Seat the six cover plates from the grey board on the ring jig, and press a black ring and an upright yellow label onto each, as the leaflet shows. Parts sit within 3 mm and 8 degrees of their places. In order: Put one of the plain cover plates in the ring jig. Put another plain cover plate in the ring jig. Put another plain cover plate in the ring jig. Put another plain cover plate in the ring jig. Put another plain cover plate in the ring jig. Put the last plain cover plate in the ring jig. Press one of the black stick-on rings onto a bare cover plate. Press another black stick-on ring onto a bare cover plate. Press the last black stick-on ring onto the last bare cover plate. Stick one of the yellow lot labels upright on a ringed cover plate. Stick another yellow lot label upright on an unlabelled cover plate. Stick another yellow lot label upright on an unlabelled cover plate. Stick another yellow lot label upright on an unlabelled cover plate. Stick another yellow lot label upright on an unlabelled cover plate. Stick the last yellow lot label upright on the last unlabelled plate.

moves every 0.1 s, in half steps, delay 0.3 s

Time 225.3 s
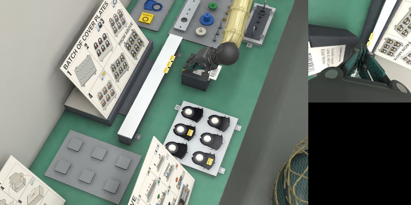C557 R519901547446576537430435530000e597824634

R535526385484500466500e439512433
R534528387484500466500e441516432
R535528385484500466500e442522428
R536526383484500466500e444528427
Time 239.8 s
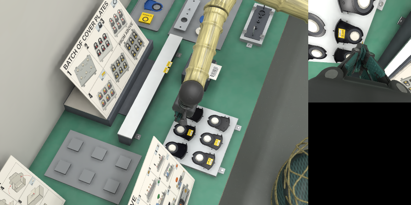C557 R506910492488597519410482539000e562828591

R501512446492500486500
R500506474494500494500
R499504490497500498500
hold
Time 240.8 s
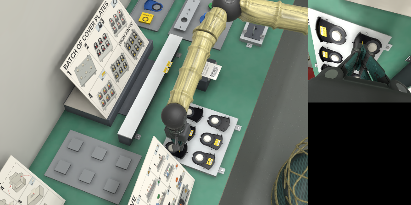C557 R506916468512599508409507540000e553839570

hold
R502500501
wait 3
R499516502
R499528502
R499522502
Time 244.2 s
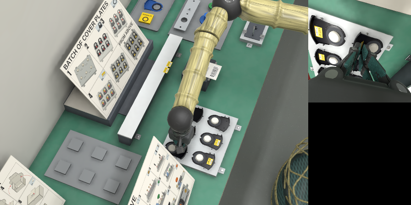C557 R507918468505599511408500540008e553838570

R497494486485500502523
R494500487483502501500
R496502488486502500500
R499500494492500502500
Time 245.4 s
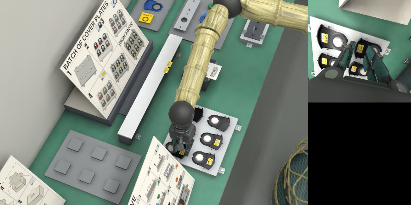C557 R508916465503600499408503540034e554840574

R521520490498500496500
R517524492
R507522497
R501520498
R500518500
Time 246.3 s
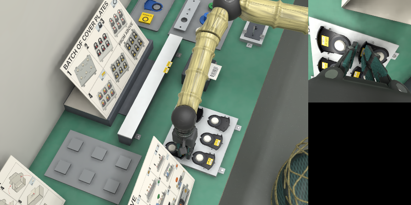C557 R511922463504600498409505540022e554843574

R501476513502500501500e504492512
R499462547508500510500
R501460581512502522500
R500464604515502528500
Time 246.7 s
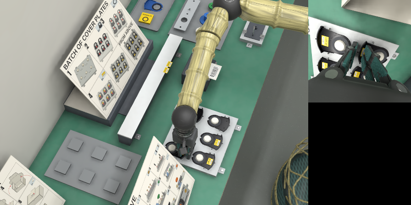C557 R511921464504600498409505540022e554842574

R500468616517502530493e540456580
R498470622520502529500e544462580
R499470620520502532500e548464578
R499470620520502532500e552464578
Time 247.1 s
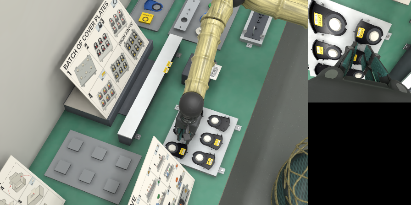C557 R511914479490599506409489541022e559834586

R498470619518502531500e554472575
R498472619518502531500e557480574
R499476620520504532500e558488572
R500484623520504532500e561498572
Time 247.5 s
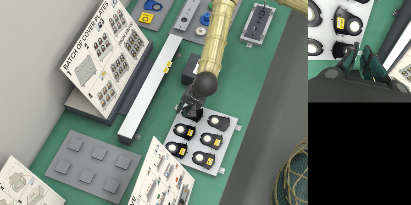C557 R510907506467593519416462538015e570826604

R499492620520502532500e564504571
R499498618521502530500e561514565
R498502608518504528500
R499504580513504520500
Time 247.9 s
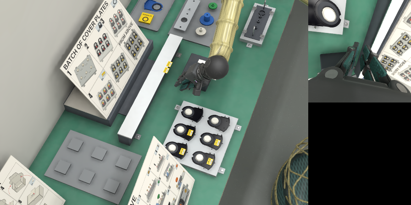C557 R510902532448579532428439533015e583823621

R501502548510502514500
R499500523506500509500
R501500510
R500500504
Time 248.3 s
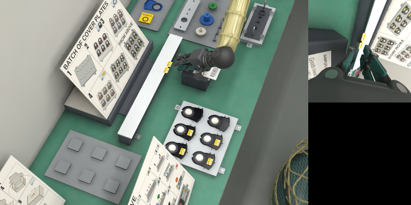C557 R510902554434563541442423526015e596826634

hold
hold
hold
hold
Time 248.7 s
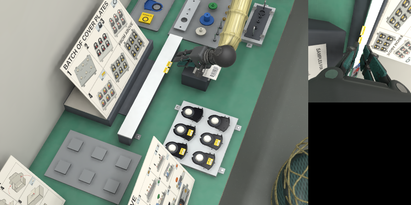C557 R510902558432559543445420524015e598827635

hold
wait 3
R492514502
R480528506
R476528508
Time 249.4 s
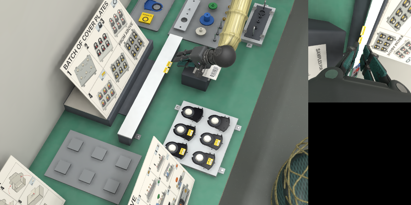C557 R510902558432559543445420524015e598827635

R480520509
R484516506
R485514505
R489508502
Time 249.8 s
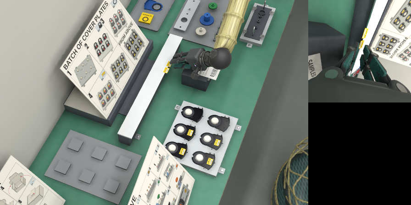C557 R506908560432559543445420524015e596828634

R496500502501500503500
R500492500505500510500
R501490498508500517500
R499492497
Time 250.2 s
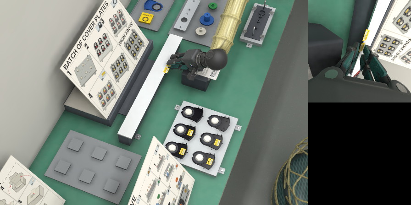C557 R503910561432559543445420524015e595829634

R499496497501500506500
hold
hold
hold
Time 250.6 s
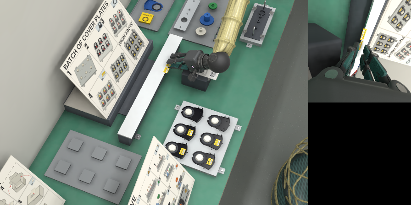C557 R503909561427552545452415521015e594830633

R500498500500500500485
hold
hold
hold
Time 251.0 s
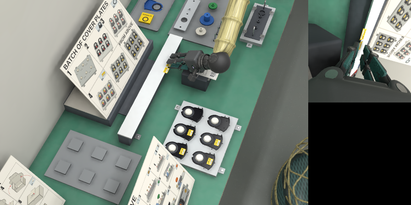C557 R503909561427551545453414521015e594830633

hold
hold
R504488493499500497500
R507476481496500488500e501490498
R520474449488500471500
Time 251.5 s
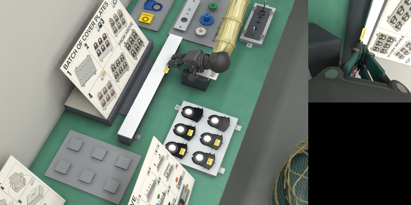C557 R503909561427551545453414521000e594830633

R531480418480500454500
R539488397475500442500
R543496387473500438500e452478448
R544512386471500437500e447498445
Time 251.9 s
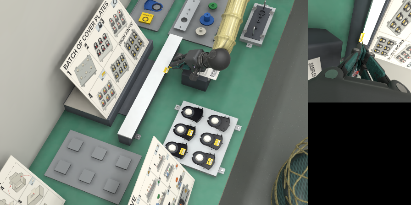C557 R506904553435564541441424526000e594827632

R543530387471500437500e445512444
R541544391472500440500e445530444
R540550400474500443500e447544445
R531542425480500457500e460544458
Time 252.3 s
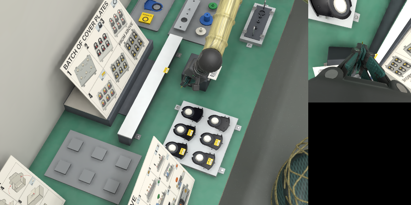C557 R515905530472592526415463537000e584823622

R519530451487500473500e475532472
R513516473492500486500
R506506487495500492500
R502502494
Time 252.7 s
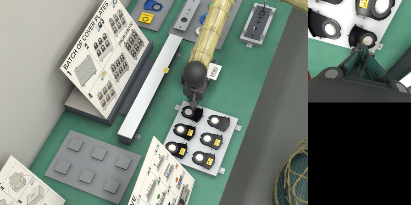C557 R522914511507599511408502540000e573830610

hold
hold
hold
hold
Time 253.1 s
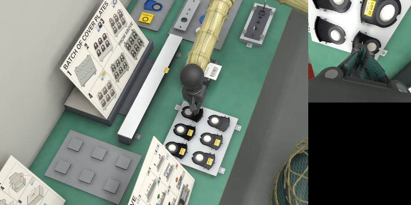C557 R524916509512599508409508540000e571832608

R500514500
R501526498
R501520498
hold
hold
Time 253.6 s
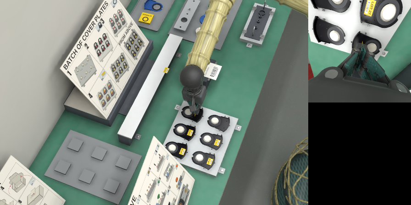C557 R524918509512599508409508540000e571833608

R500500500
R500500500500500500500
hold
hold
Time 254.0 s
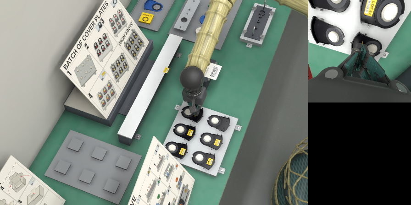C557 R524919509512599508409508540000e571834608

hold
hold
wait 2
R500500500500500500510
R500500500500500500503
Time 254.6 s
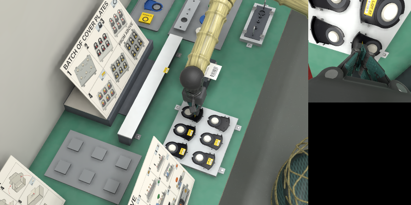C557 R524919509512599508409508540000e571833608

hold
hold
hold
hold
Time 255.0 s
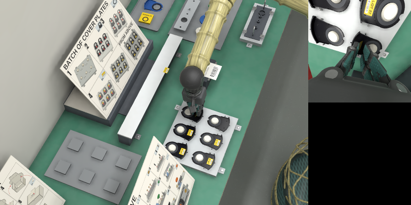C557 R524919509512599508409508540009e571833608

hold
R500502500502500504500
R500504500505500508500
R501504498505500510500
R501504498504500509500
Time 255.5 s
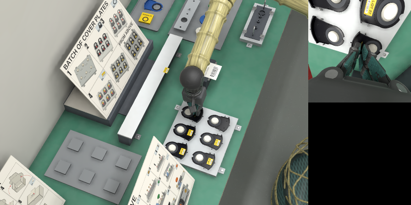C557 R524919509512599508409508540008e571833608

R503498499504500505500
R504492498
R505492496500500500500
R507494497
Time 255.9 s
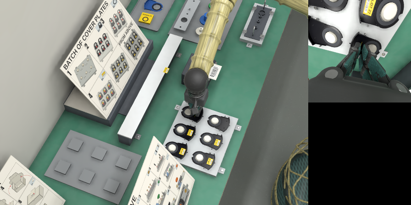C557 R524920509505599511408500540008e571832608

R507496497
R507496497
R507492497
R505490496500500500510
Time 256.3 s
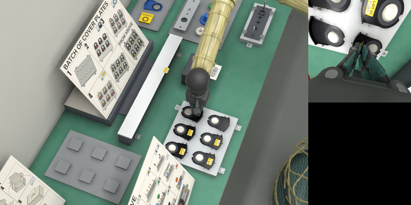C557 R525918508505599511408500540008e571831607

R503490492492500502500
R500494486485500502520
R497498486483500501500
R495502490485500502500
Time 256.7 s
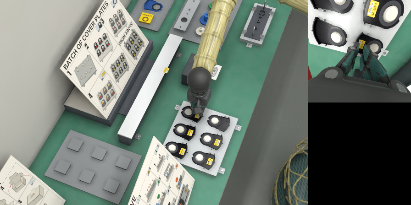C557 R526917507505599511408500540019e571830608

R497502493
hold
hold
hold
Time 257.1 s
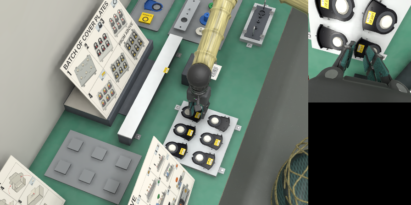C557 R525916505503600499409503540034e574833611

hold
R513508494499500497488
R521518490
R517522492499500497500
R507522497
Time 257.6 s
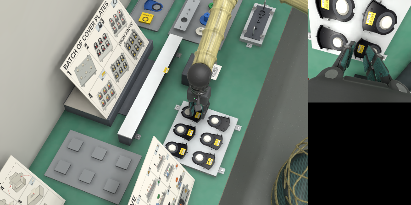C557 R525917505503600499408503540034e574833612

R501520498
R498518499e499516502
hold
hold
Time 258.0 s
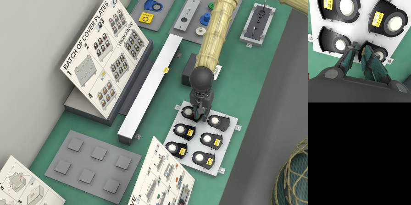C557 R529921503505600498409505540022e573835611

hold
R501512498
hold
hold
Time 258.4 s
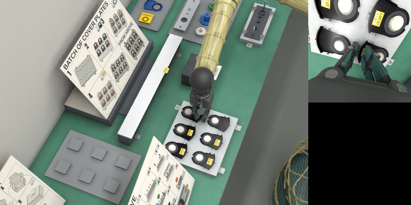C557 R528922503504600499409505540022e573836611

R500494500
R496474510501500503500
R483454539510500518500
R469446568521502537500
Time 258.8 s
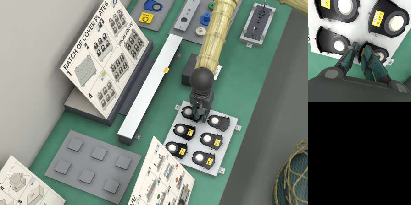C557 R528922503504600499409504540022e573836611

R460446586527504548500e537454535
R455448597531504553493e540462537
R451452604532504554500e540468537
R453458605534504555500e539478536
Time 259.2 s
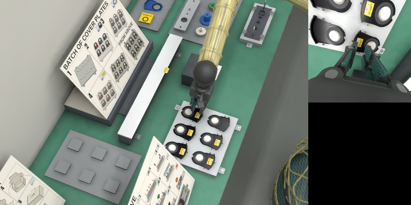C557 R525914511490599506409489541022e577829615

R456472600532504554500e534494533
R458486592530504550500e524506525
R468498570525502539500
R479502544516502527500
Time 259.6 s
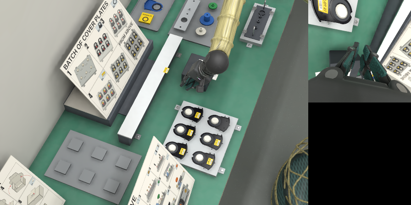C557 R514904533454584528423446535015e586823624

R488502523509502515500
R495502511505500508500
hold
hold
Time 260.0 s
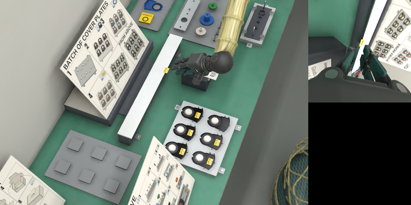C557 R507902549433562542443422525015e590824628

hold
hold
hold
R489514502
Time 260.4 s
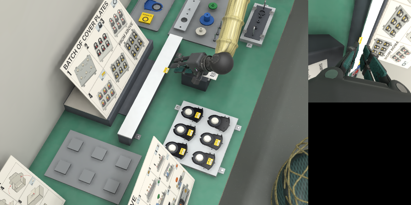C557 R507903550431559543446419524015e591825629

R479528508
R476528508
R480518509500500500500
R483514508
R484514506
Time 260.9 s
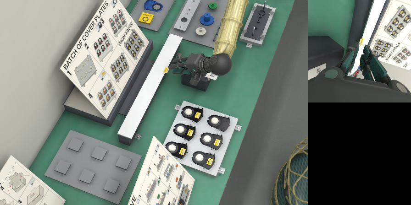C557 R504906551432559543445420524015e589826628

R489510502
R497502501502500501500
R501492498504500509500
R501488498506500516500
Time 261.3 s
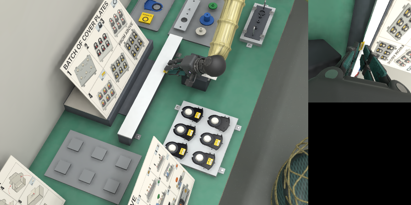C557 R500910553432559543445420524015e588827627

R500492500506500513500
hold
hold
hold
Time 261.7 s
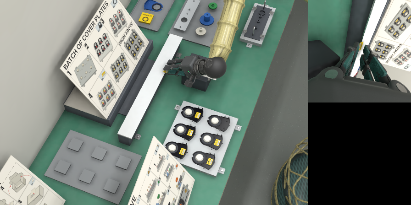C557 R500909553428554544450416521016e588828627

R501500498500500500485
hold
hold
hold
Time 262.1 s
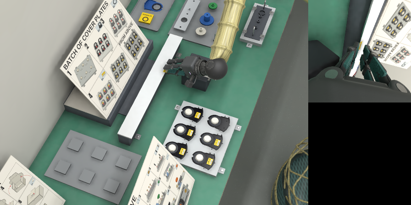C557 R500909553427551545453414520015e587828626

hold
hold
R504486493498500496500
R513476482496500491500e503490499
R539476456491500477500e499484494
